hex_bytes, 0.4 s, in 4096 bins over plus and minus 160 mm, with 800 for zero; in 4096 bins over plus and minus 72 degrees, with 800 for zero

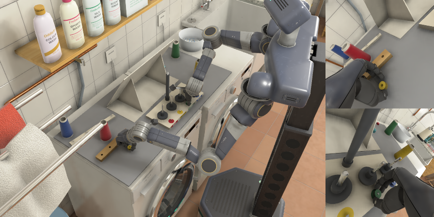R 138 1188 1273, 0 100 0, 4 0 100, 16, tips 14 30 124, 24 62 125, 6 62 125, -10 43 56, -22 42 51. L -157 1204 980, 0 100 0, 70 0 -72, 25, tips 16 -27 124, 24 -68 125, 6 -67 125, -10 -40 66, -21 -39 59. Base. Camera 1229, 0 70 72, 100 0 0

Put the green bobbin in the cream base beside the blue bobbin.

7F97FD776800800800BEC8067DF7FE80080F8018008148008017F280D8008008008037FB80A800805804B2E8018188048008008007FC7F0803800800800800800800800800800
